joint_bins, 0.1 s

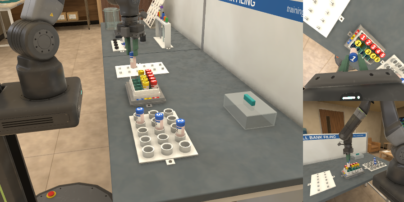R joints -43 32 106 0 42 -3, 391 215 173, 0 0 -100, 71 -70 0, 26. Torso joints 525. Base. Camera 288 -889 502, 14 88 -46, 98 -18 -3

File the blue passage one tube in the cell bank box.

128 130 129 128 126 128 49 128 128 128 128
